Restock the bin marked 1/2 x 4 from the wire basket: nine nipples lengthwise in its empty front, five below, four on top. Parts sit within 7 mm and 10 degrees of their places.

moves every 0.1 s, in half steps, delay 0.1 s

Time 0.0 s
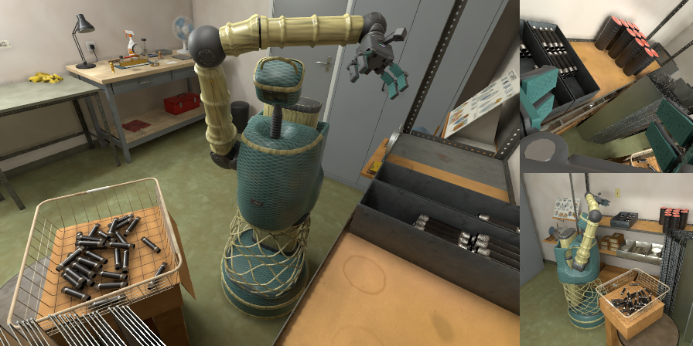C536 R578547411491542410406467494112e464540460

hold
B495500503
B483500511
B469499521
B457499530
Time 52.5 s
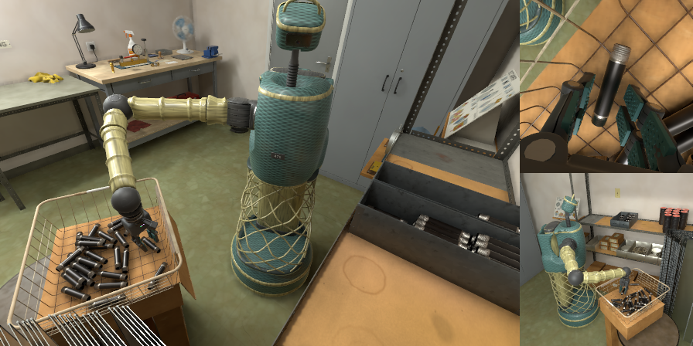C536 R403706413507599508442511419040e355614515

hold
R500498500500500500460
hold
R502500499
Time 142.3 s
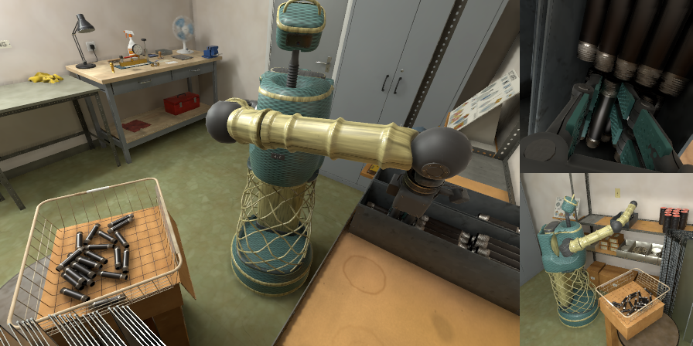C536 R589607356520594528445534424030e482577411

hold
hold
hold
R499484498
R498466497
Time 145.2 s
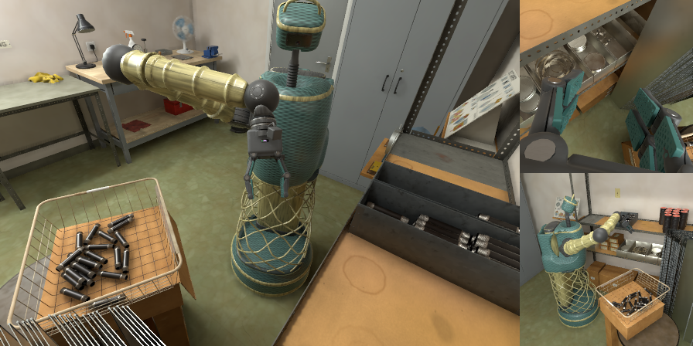C536 R508601367509574434401510499066e396557461

R401544518503534488500e444534548
R399544516502534486500e446536551
R402544517502534486500e447538553
R401544518500534487500e450542553
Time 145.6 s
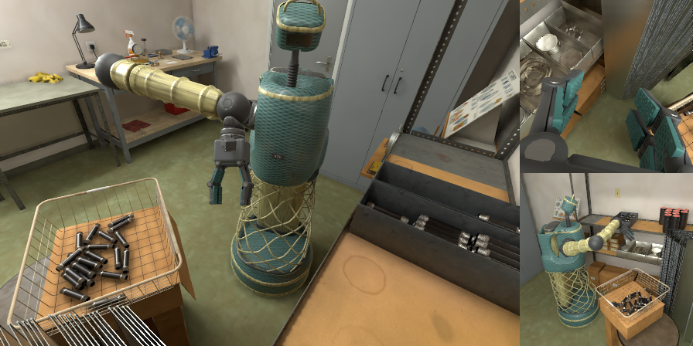C536 R488609370501575434404520521066e383565472

R401542518500534487500
R401544518499534486500
R402544517499536486500
R402544517498536487500
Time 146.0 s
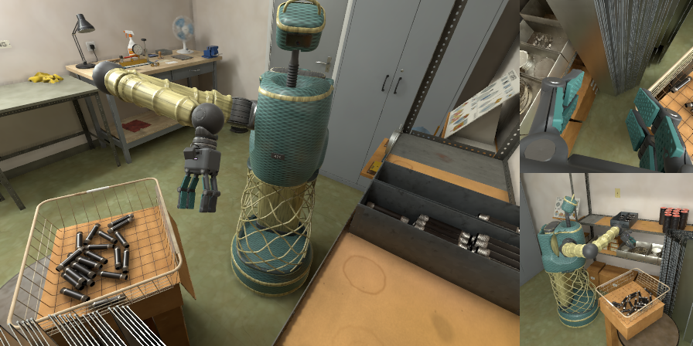C536 R466619374493576435416531545066e372575485

R402544517499534488500e462548556
R401544518498534487500
R401544518498536487500
R401542518497536490500
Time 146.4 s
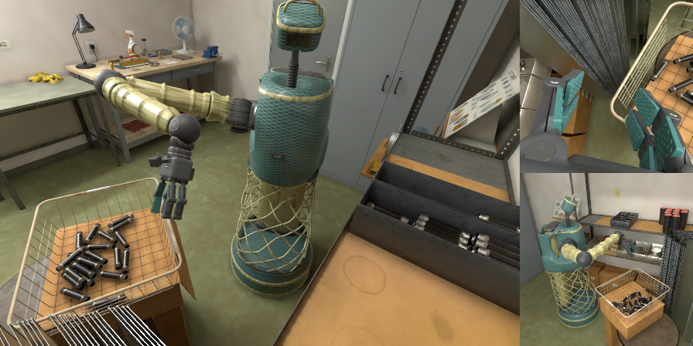C536 R441630378483576437437541566066e364585498

R403542518498536491500
R403544518501536492500
R405544517504538492500
R405544517506538495500e490528523
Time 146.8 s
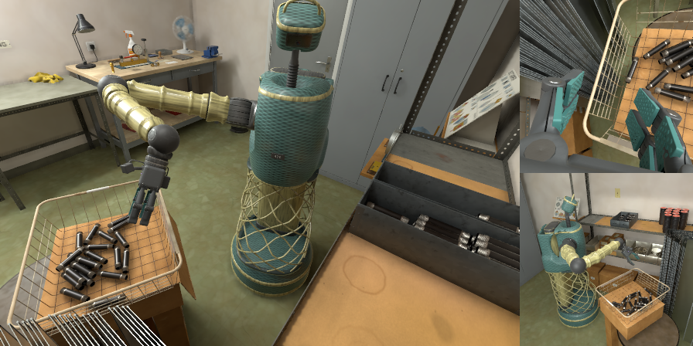C536 R419640382473577442461546580066e359593509

R409540519509536496500
R412540517509536496500
R415538517510538497500
R415540517512536499500
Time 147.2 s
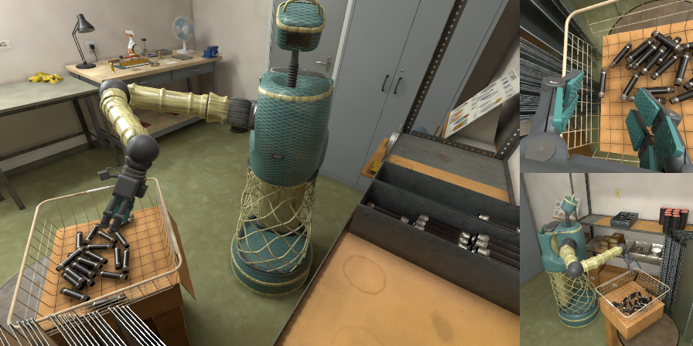C536 R398649385463581455487543589066e357598514

R419538516514536499500
R422536517514534499500
R432530514513530500500
R446524511512526499500
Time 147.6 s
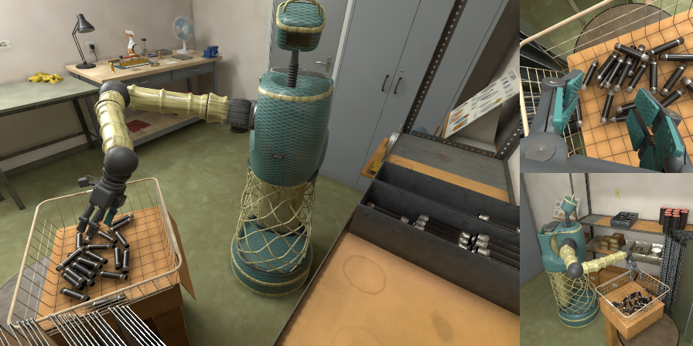C536 R381657389455585473510535593066e357600513

R462516506510518500500
R476510505506512501500
R490504503
hold
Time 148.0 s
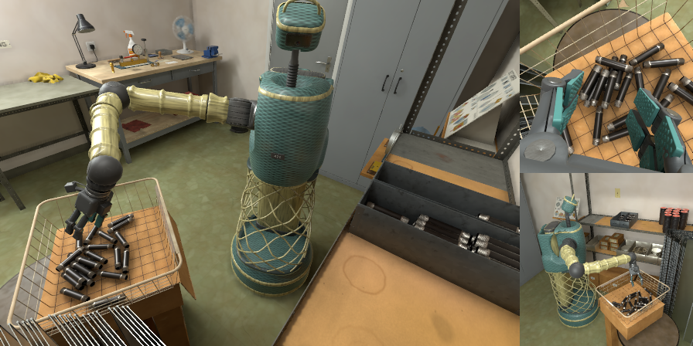C536 R370663391453587488527528592066e357600511

hold
hold
hold
hold
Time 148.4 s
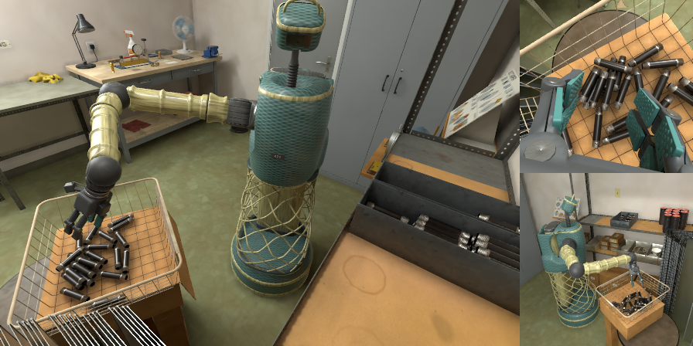C536 R369663391452587488528528592066e357600511

R504496499
hold
R502498499
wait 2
R501506502498498497465
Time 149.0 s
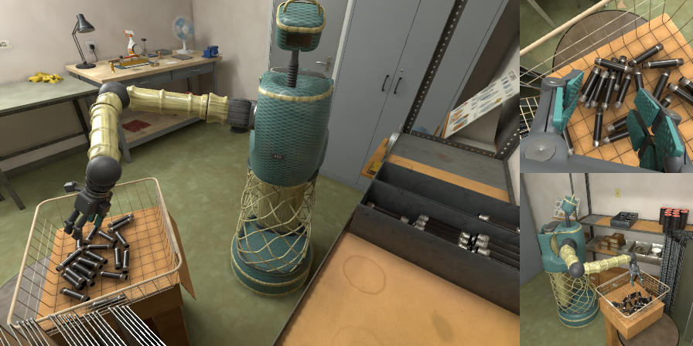C536 R369662391452587488528528592066e357600511

R498516501492496493500
R497528502487494490500e491528534
R495538504482492486500
R492548503478490484500
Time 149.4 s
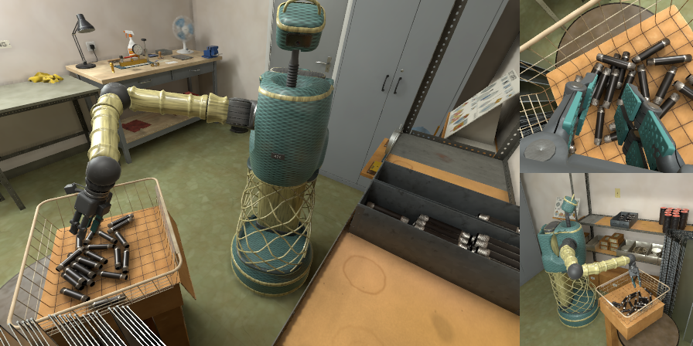C536 R369666391457588482526531591030e356603515

R492554503475490481500
R494562505474488479500
R492570503473488478500
R494580502475488481500
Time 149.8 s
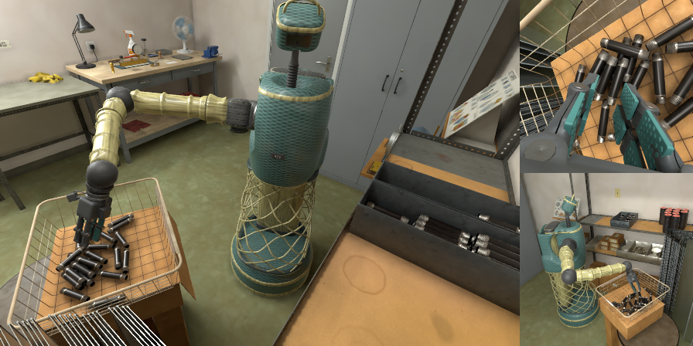C536 R368676391469589467525542588031e354611528

R496586498479490486500
R497572490488494491500
R495554484495498496500
R497538482
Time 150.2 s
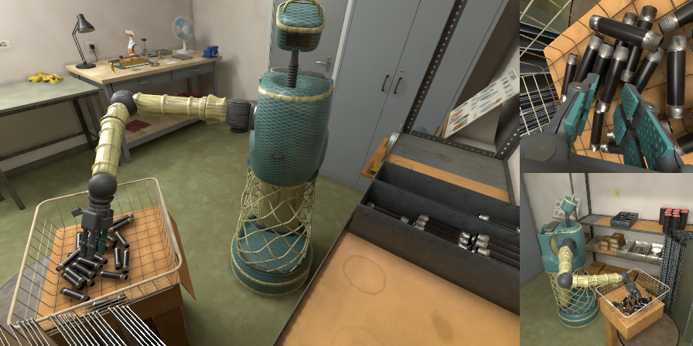C536 R366695390484585450524552582031e354616534

R496524485
R497516490
R497514492
R499512496
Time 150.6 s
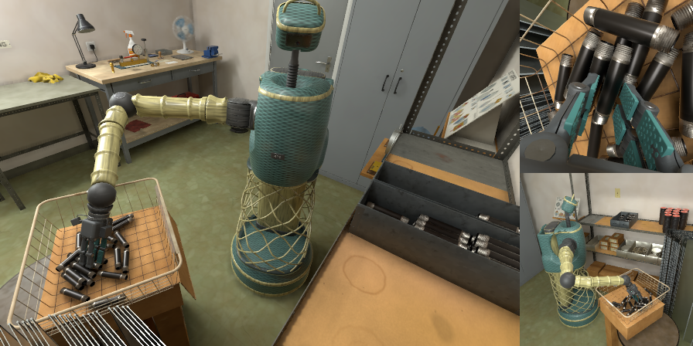C536 R365701387484585450524553581030e354617530

R500510497500500500469
hold
hold
hold
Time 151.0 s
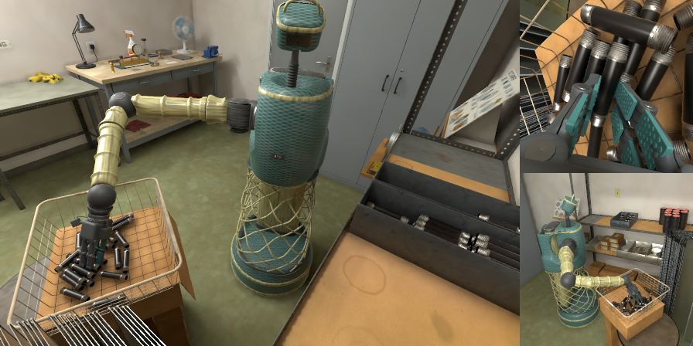C536 R365701387483585450524553581021e354617529

hold
hold
hold
hold
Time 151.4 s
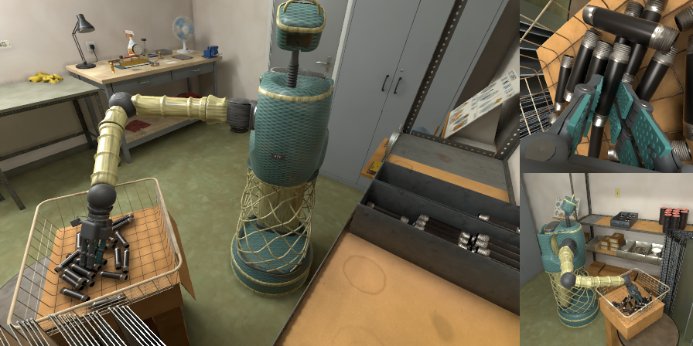C536 R365701387483585450524553581021e354617529

hold
hold
R503496508500500497500
R507478515
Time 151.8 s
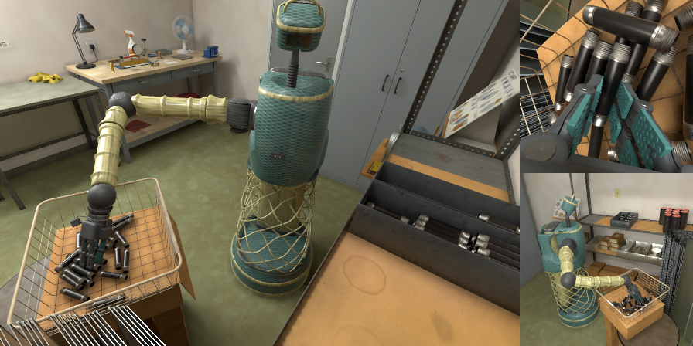C536 R365701387483585450524553581021e354617529

R505448516504500499500
R505422514511502504500
R506402505516502505500
R506392498520502507500e501476479
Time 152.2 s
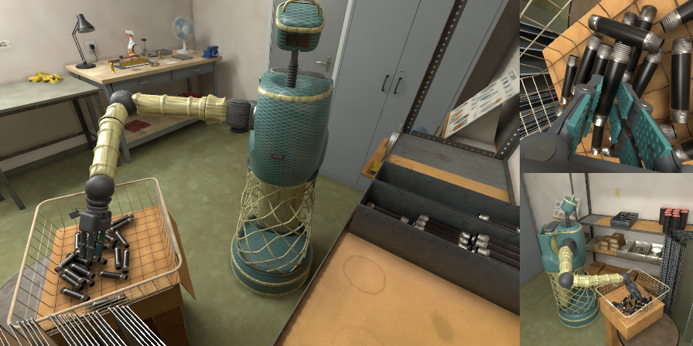C536 R365692390483586453525550583021e354615532

R511388494519500508500
R518390494516498511500
R533394490511492514500
R550402487506484518500
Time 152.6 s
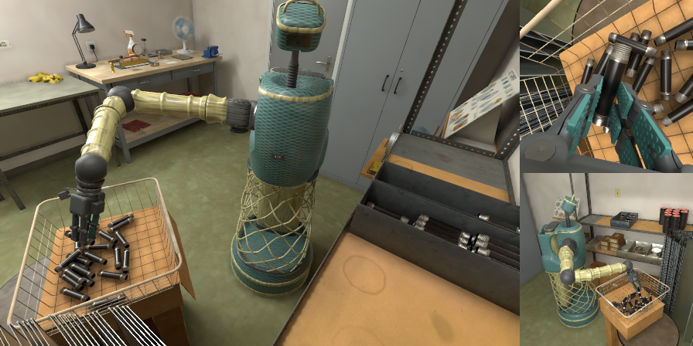C536 R367669389478591464522541589021e354609528

R568416484499478521500
R579430482493472520500
R584440481492470519500
R585444480492468519500
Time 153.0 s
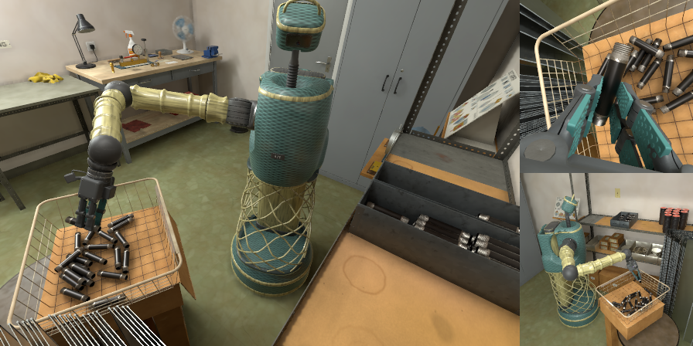C536 R381651386471587460501543590021e355602522

R588446481493468518500e507480472
R591446481493468518500e507480470
R593448480495466516500
R594450479497466515500
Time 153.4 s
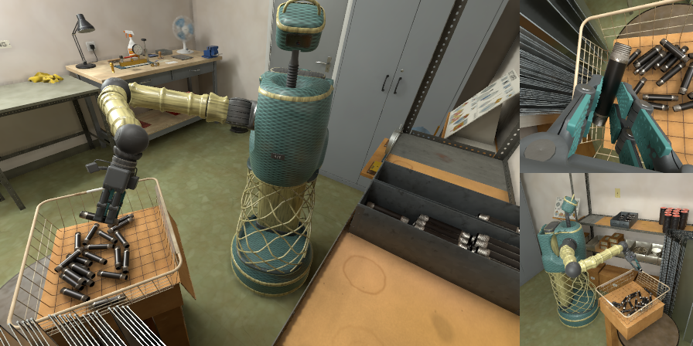C536 R400639382470580448474546585021e357597516

R597450479499466516500
R598452480501466514500
R600454479502464513500
R600458479502464513500e524462446
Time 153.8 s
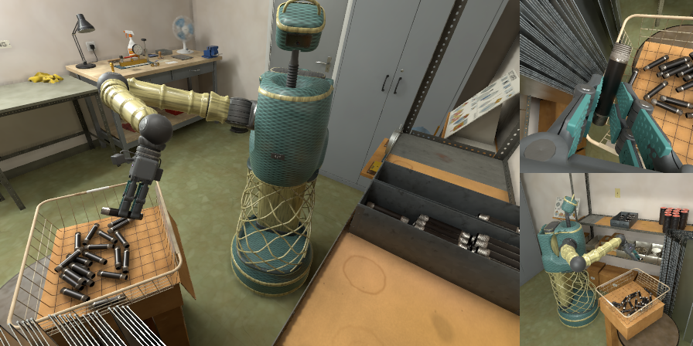C536 R421628378475576440447541574021e361588506

R600458479502466513500e526466442
R600458479504466515500
R600458479504464515500
R601456478502464513500
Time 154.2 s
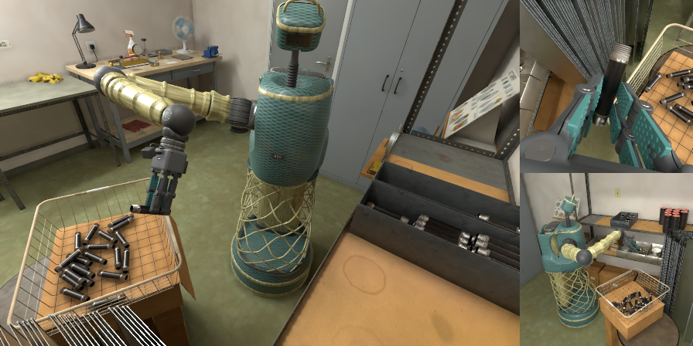C536 R443619373483576437425532558021e367579494

R600458479502466513500
R600458479501466514500
R601458481501466514500e543464444
R601458481501466514500
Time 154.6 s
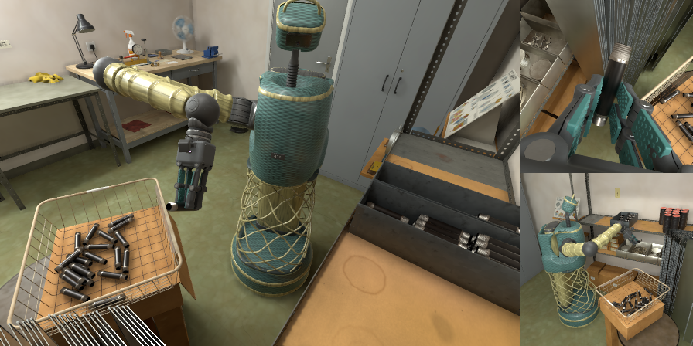C536 R465610368492576435410522537021e376569481

R600460479498466514500
R600458479498464514500
R601458481498464514500
R601456481498466514500e555472450
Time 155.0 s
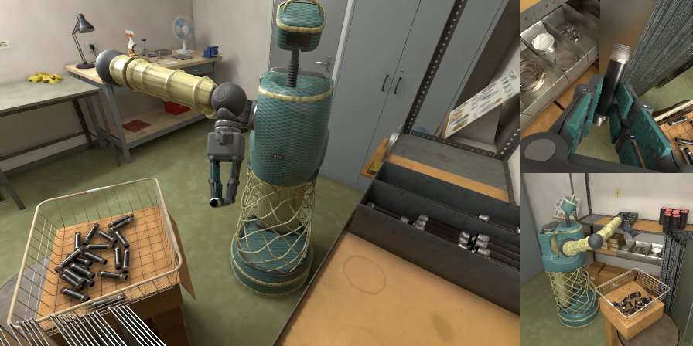C536 R487601364500575434401511512021e387560469

R598458480498466514500e557476449
R598462480498466514500e558476451
R598464480499466516500e561478451
R599468482501466514500
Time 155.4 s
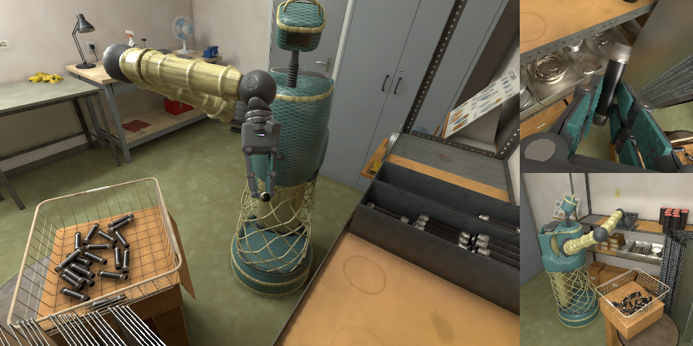C536 R509592360509576435401499486021e400554458

R597472482502466513500
R594476481505464514500
R594478481505464514500
R595480483505466514500
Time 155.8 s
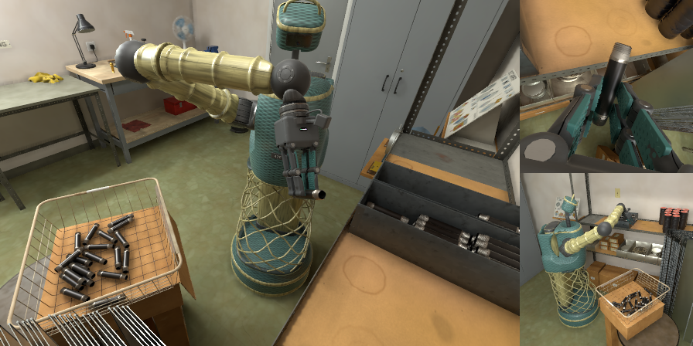C536 R531586356516579441409489460021e416550447

R593480484505468514500
R589484485505468514500
R579488485506472511500e570508457
R565490486506476508500
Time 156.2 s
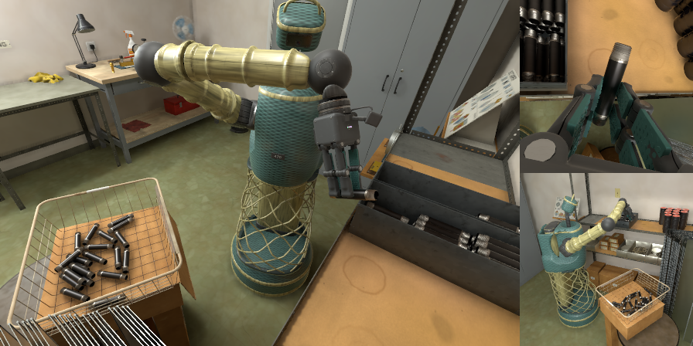C536 R551582352521584450424482438021e433549437

R546492490503482508500
R530494497502488506500
R513496500
hold
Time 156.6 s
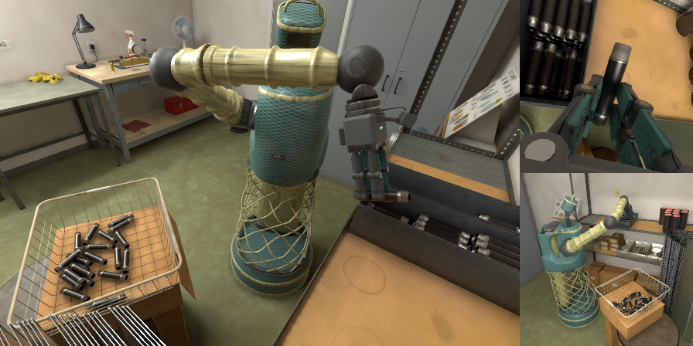C536 R562580350523587456435480427021e444550431

hold
hold
hold
hold
hold
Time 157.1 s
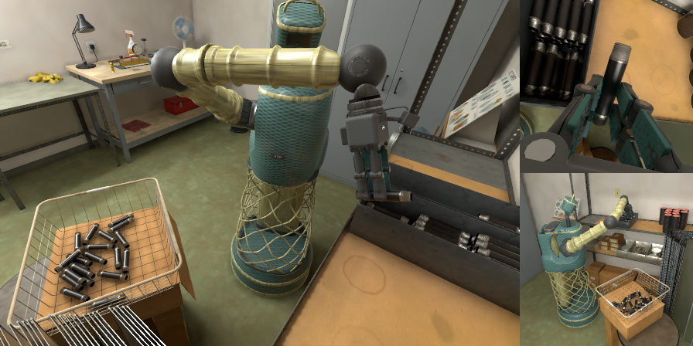C536 R563580350523587456435480427021e444550431

hold
hold
R506502505504500502500
R512506509509498506500
R521508514516498508500
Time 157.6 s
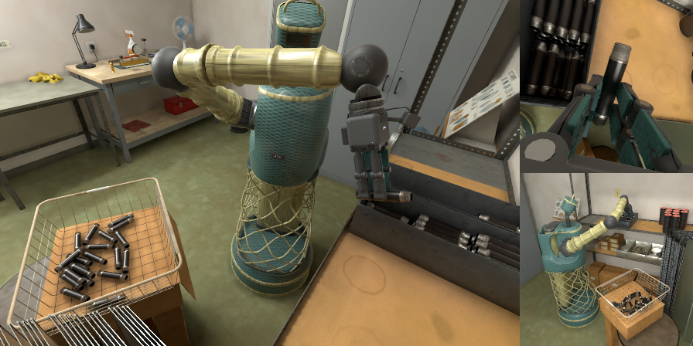C536 R563581350522588457435481426021e445550431

R529510518521498511500
R536514521527496515500
R540516523531496517500
R541518524532496519500
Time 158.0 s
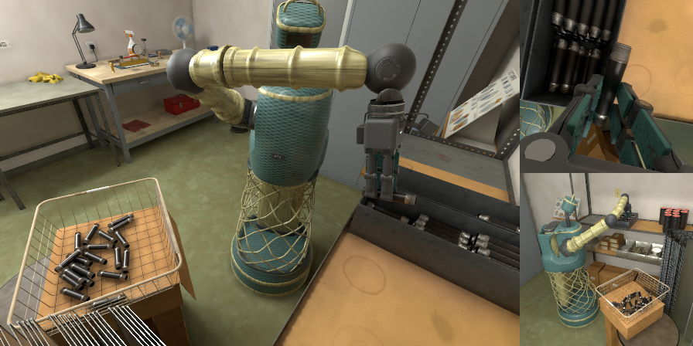C536 R569583354515595472438487422021e456550427

R538522524531496517500
R532540519527496515500
R522560513521498511500
R511562504512500506500
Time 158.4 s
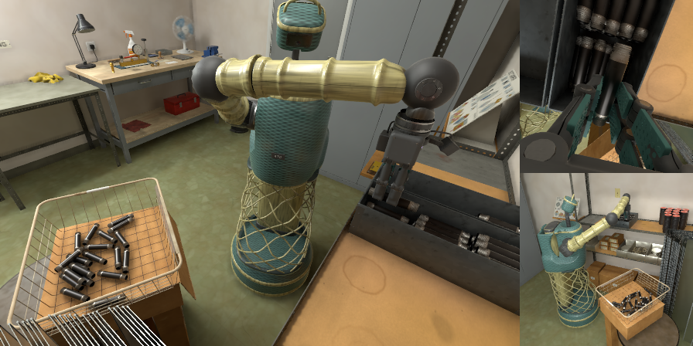C536 R577589359503600495441498419021e473553422

R499554496
R496540498
R498528501
R501522502
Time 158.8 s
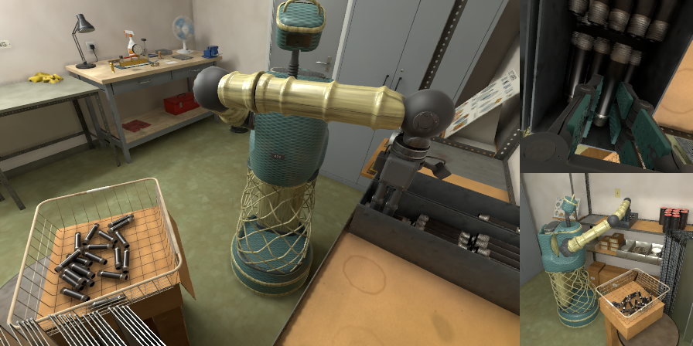C536 R578601359500600500441501419021e474558419

R500520500500498500510
R500512500500500500504
hold
R500502500
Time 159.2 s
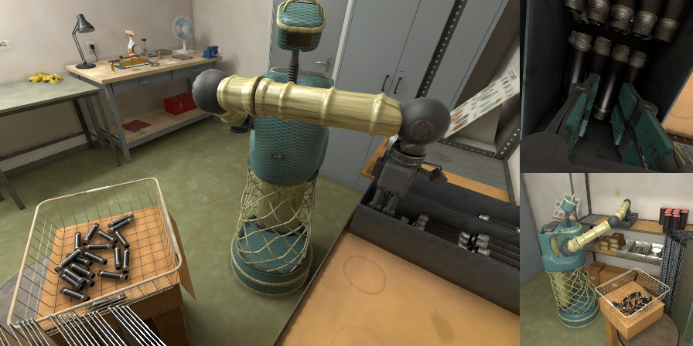C536 R578605359500600500442500419028e473560418

hold
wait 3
R500488500
R500472500
R502450503
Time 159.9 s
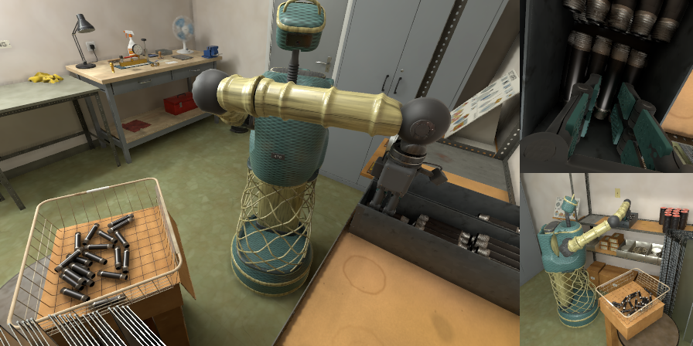C536 R578605359500600500442500419025e474559419

R502434506497500500500
R492424499488500494500
R479420489479502489520
R467430483472506486500
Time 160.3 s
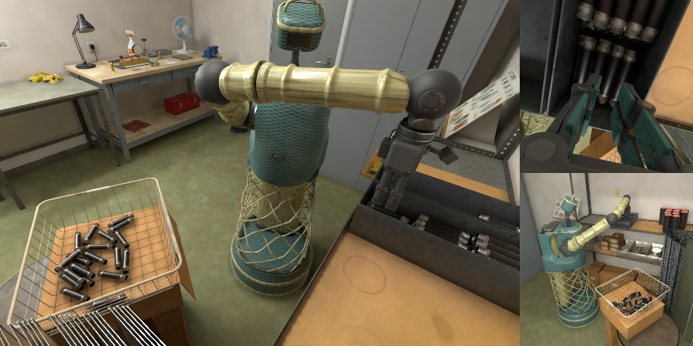C536 R578591359502600496442498419025e474553422

R464440479471506485500
R465446477471504485500
R465448477469504486500
R465448477468504484500
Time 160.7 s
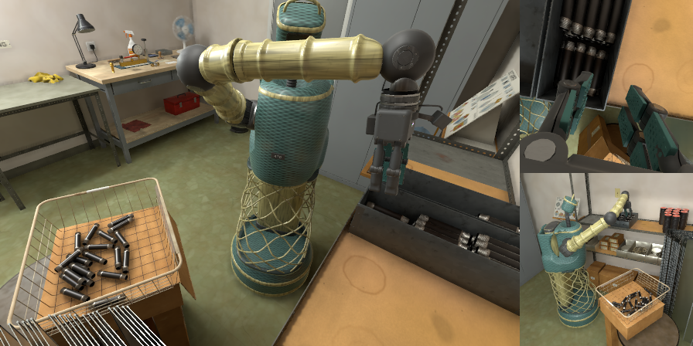C536 R570577354513596475438488423045e461547428

R466450478471504485500
R471456482475504487500
R478464484480504490500
R484474489485504494500
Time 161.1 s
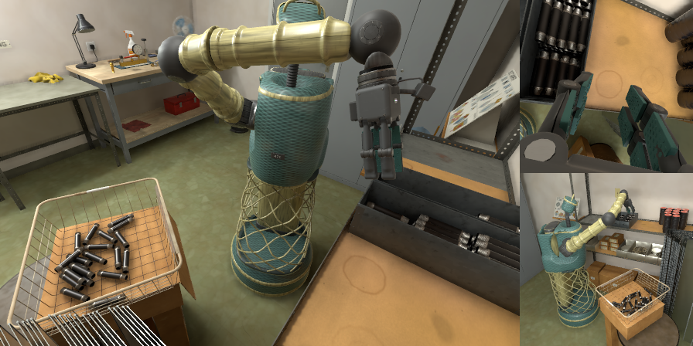C536 R563568350521587456434479428045e448544434

R490484493491502494500
R495494496495500496500
hold
hold
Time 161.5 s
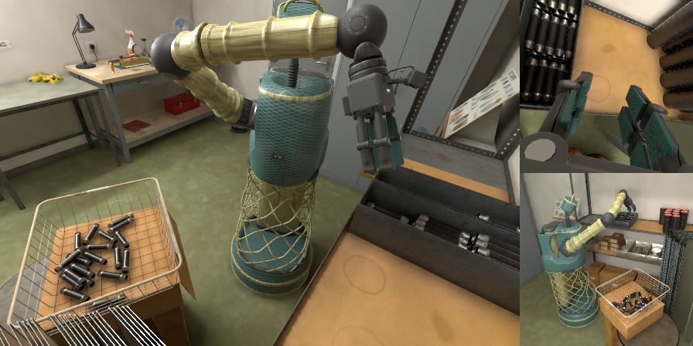C536 R560562348524581447432476431045e444543436

hold
hold
hold
hold
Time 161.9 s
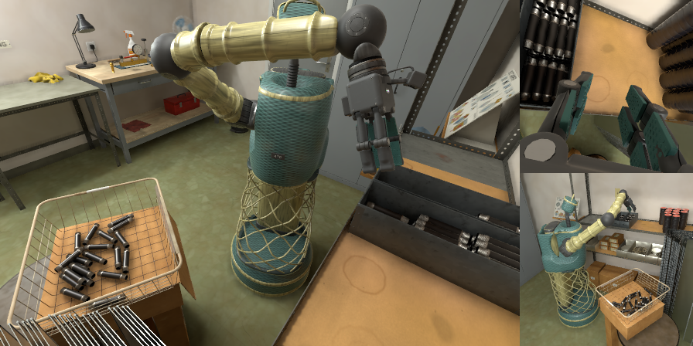C536 R560563348524581447432475431045e444543436

hold
hold
hold
hold
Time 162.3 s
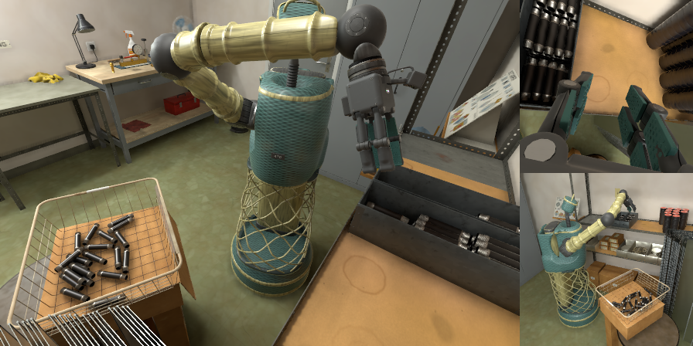C536 R560563348524581447432475431045e444543436

hold
hold
hold
hold
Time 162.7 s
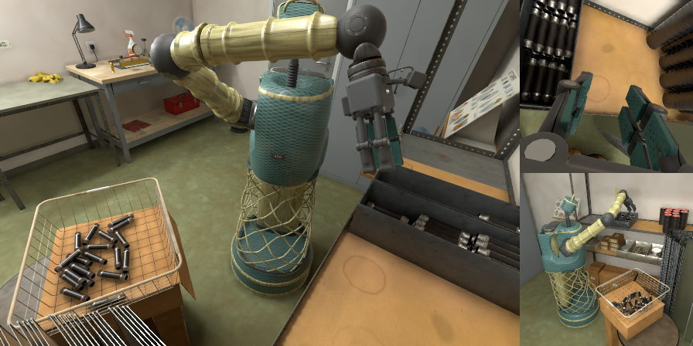C536 R560563348524581447432475431045e444543436

done
